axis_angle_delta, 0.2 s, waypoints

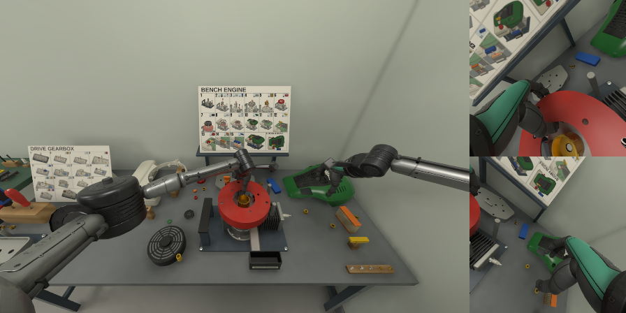R 498 -331 273, -1 0 -100, 100 0 -1, 59, tips 15 10 125, 24 84 126, 6 84 126, -10 40 66, -21 39 59. L 566 -38 193, -9 4 -100, -100 1 9, 51, tips 15 -14 124, 24 -80 125, 6 -80 125, -10 -43 56, -22 -42 51. Base. Head 0 35. Camera 96 0 700, 80 0 -59, 0 -100 0

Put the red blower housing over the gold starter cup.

right position: 0.0 0.0 0.0; gripper: 5.9; thumb: 0.0 0.0 0.0; index: 0.0 0.1 0.0; middle: 0.0 0.0 0.0; ring: 0.0 0.0 0.0; little: 0.0 0.0 0.0
left position: -0.1 0.0 -0.1; rotation: 0.33 0.00 0.94 1.5; gripper: 3.5; thumb: 0.1 -1.8 -0.2; index: -0.1 1.1 -0.1; middle: 0.0 1.0 -0.2; ring: 0.0 0.1 0.0; little: 0.0 0.0 0.0
base: 0.0 0.0 0.0
head: 0.1 0.0
